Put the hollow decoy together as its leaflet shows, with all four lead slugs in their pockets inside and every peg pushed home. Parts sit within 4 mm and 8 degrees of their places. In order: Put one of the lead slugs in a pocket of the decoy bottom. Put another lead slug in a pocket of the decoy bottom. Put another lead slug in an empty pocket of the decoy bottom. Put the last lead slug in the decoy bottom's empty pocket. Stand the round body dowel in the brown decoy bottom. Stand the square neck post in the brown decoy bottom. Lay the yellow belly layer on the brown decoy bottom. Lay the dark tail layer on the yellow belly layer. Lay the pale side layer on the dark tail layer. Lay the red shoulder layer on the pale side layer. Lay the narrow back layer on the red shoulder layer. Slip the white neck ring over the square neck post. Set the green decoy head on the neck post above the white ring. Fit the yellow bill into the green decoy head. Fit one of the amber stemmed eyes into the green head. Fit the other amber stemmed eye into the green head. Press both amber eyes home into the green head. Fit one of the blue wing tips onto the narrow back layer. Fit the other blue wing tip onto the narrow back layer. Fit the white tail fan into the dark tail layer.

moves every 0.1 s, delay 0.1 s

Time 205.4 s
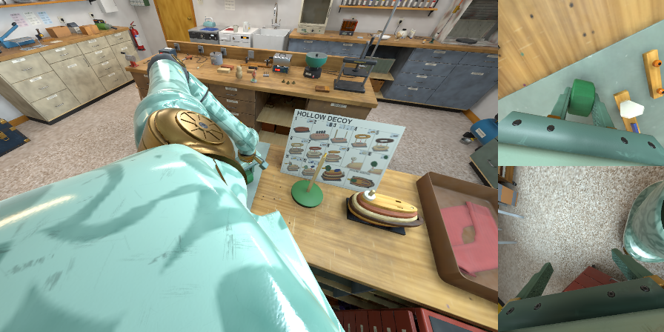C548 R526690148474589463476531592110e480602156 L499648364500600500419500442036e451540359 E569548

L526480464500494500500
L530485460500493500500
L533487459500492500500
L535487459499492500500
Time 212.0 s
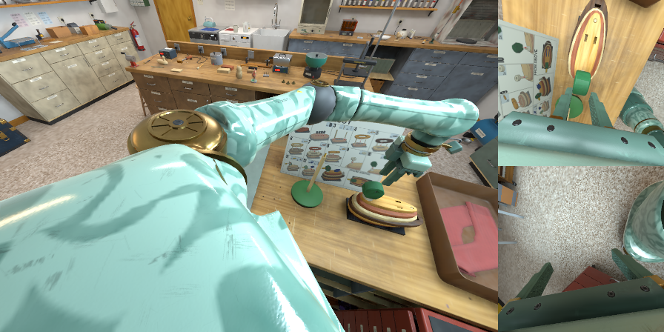C548 R526690148474589463476531592110e480602156 L609603330500600500468500405032e537546340 E569548

L469444514500502502500
L455462521500502502500
L445481526501502503500
L440500528501503503500
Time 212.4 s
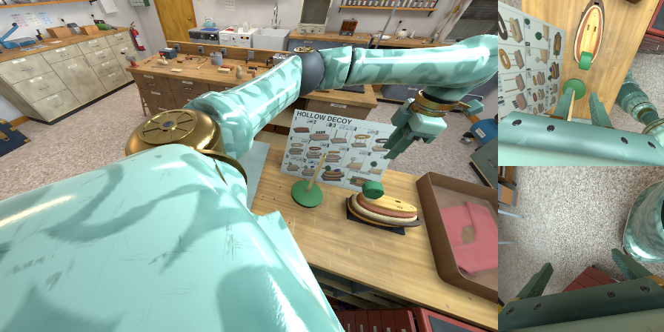C548 R526690148474589463476531592110e480602157 L597580335498600501466500406032e527534350 E569548

L438512528500503503500
L438518527500502504500
L438520526500502504500
L437520525501502503500
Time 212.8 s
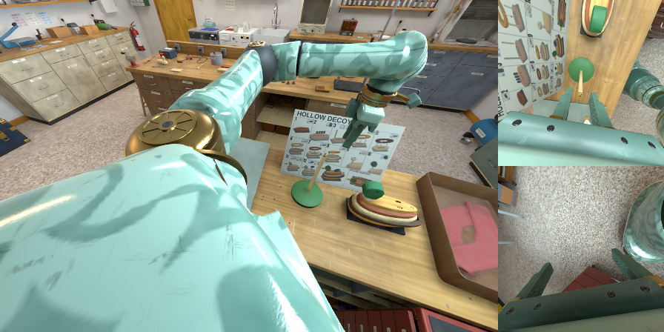C548 R526690148474589463476531592110e480602156 L571583347495600502462500407032e504536361 E569548

L436520524501502503500
L436520522501503503500
L437520521500503503500
L436520519501502503500
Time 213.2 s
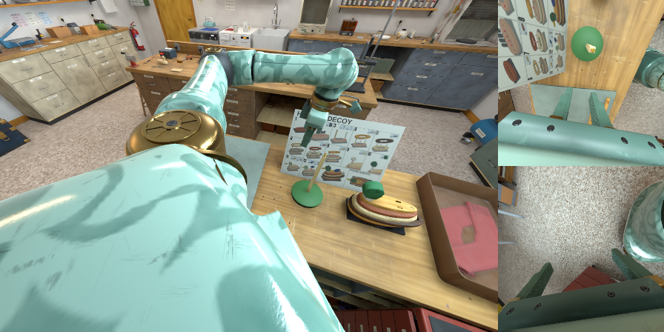C548 R526690148474589463476531592110e480602156 L545592357492600504459500409032e477539365 E569548

L435520518501502503500
L435520517501502503500
L436519516501502503500e444497478
L436519514501503503500e449499474
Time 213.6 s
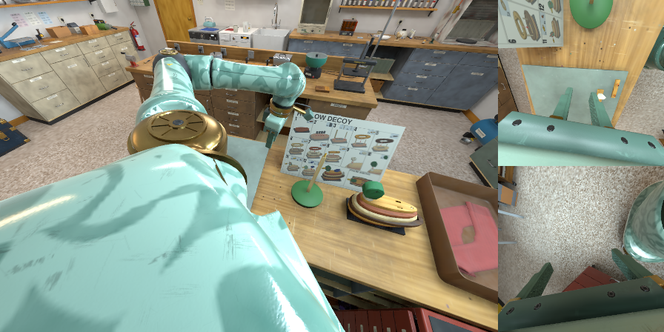C548 R526690148474589463476531592110e480602156 L517601365489599506456500410032e452539359 E569548

L436519512501503502500e450499469
L435519511501502502500e454499466
L435519510501502503500e459500465
L435519509501502503500e463503463
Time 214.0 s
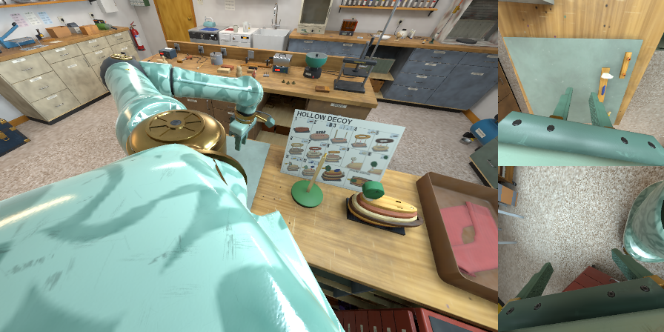C548 R526690148474589463476531592110e480602156 L490609371486599507453500412032e430538346 E569548

L436519508501502502500e467507461
L436519506501503502500e469507459
L435518505502503502500e474509459
L436518503502502502500e480503464
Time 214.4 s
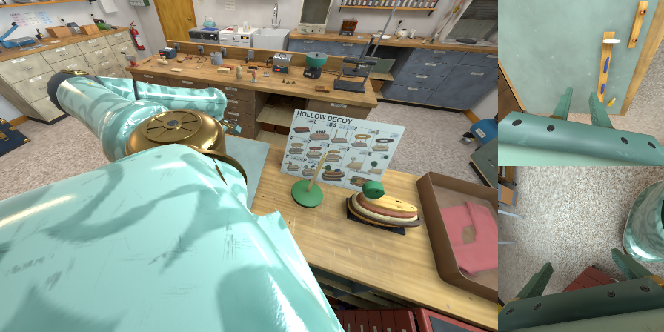C548 R526690148474589463476531592110e480602156 L462618375483598509450499414032e415540330 E569548

L437520502501502503500e486490473
L438522502501503503500e494478487
L440526503501503502500e499476497
L446531502502502502500e505482509
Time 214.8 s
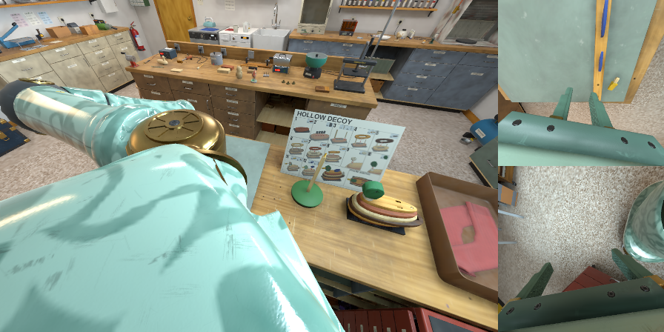C548 R526690148475589463476531592110e480602156 L435627376481597511447499415032e409537318 E569548

L456535502e509490517
L470534501501501501500e510500519
L483529501e506512513
L493522501
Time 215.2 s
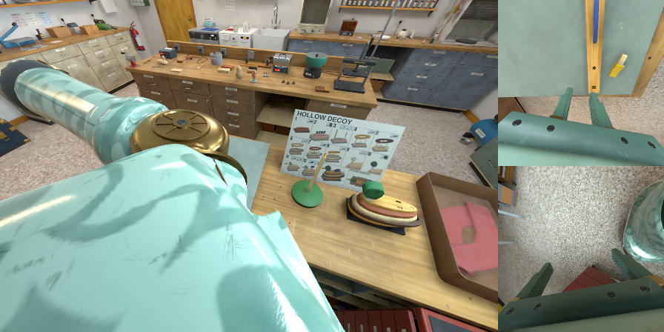C548 R526690148475589463476531592110e480602156 L415642377479597513445500417032e412533324 E569548

L497515500
L500508500
L501503500
hold
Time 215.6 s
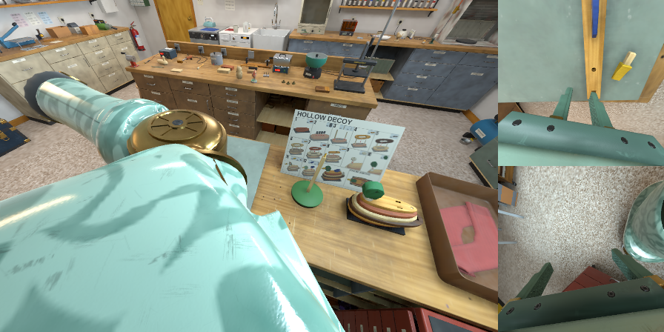C548 R526690148475589463476531592110e480602156 L413649377479597514445500417032e413539326 E569548

hold
B500499500
B498493500
L500500499 B494483500
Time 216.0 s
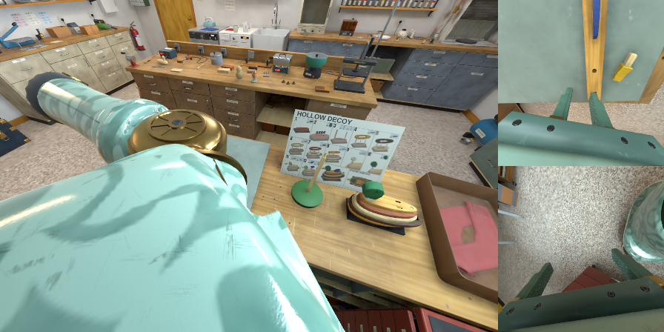C548 R526690148475589463476531592110e480602156 L413649377479597514445500417032e413539326 E569548

B491473500
B489468500
B489468500
B491472500
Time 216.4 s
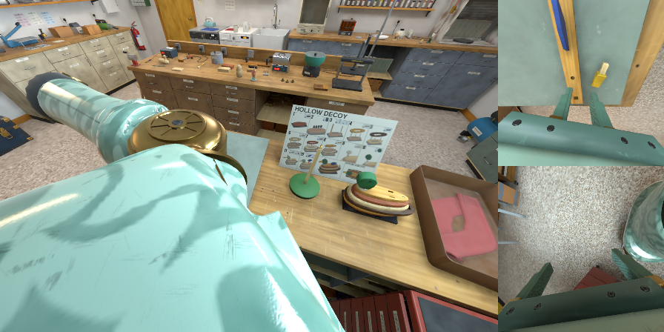C548 R526690148475589463476531592110e480602159 L413649377479597514445500417032e413539329 E569548

B494481500
hold
hold
hold
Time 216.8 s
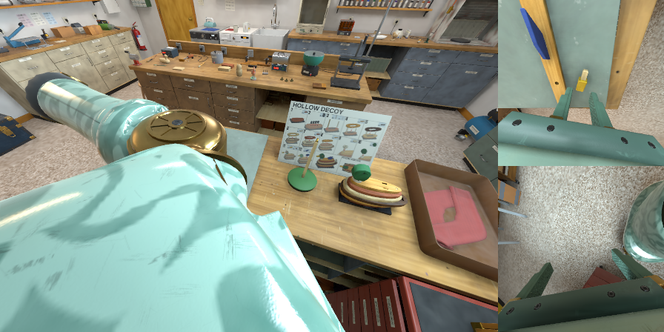C548 R526690149474590464476531592110e480602157 L413649377479597514445500417032e413539327 E569548

hold
hold
hold
hold
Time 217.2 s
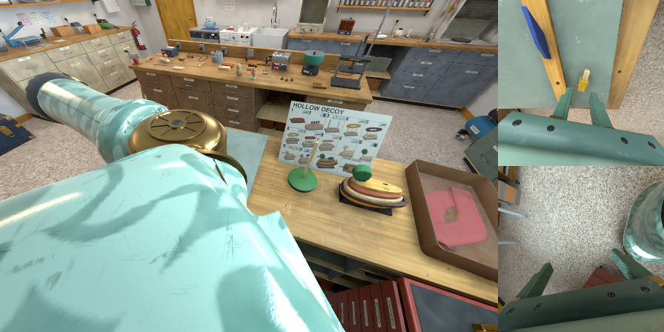C548 R526690148474589463476531592110e480602157 L413649377479597514445500417032e413539327 E569548

hold
L500500498
L499500496500501499500
hold
